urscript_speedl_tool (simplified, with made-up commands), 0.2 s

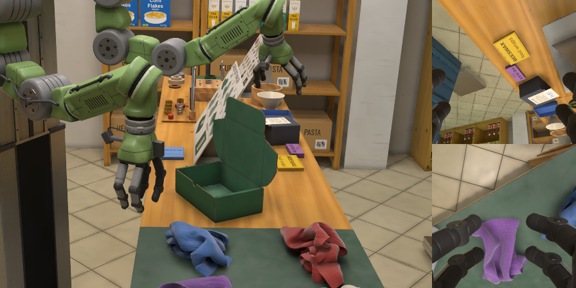R -139 548 1226, 0 100 0, 43 0 90, 42, tips 19 -29 147, 18 29 146, -18 29 146, -18 -29 147. L 202 435 1819, 22 89 40, -88 0 48, 112, tips 18 64 147, 18 -64 146, -18 -64 147, -18 63 147. Base. Camera 1592, 1 33 95, 100 -3 0

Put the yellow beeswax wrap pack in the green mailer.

right: speedl(in_tool([-0.002, 0.002, 0.000, 0.00, 0.00, 0.00]), a=5)
right: rq_move(170)
right: set_thumb([0.000, 0.000, 0.000])
right: set_index([0.000, 0.000, 0.000])
right: set_middle([0.000, 0.000, 0.000])
right: set_ring([0.000, 0.000, 0.000])
left: speedl(in_tool([-0.120, -0.002, 0.177, -0.27, 0.11, -0.57]), a=5)
left: rq_move(29)
left: set_thumb([0.000, 0.000, 0.000])
left: set_index([0.000, 0.000, 0.000])
left: set_middle([0.000, 0.000, 0.000])
left: set_ring([0.000, 0.000, 0.000])
set_base([0.000, 0.000, 0.00])
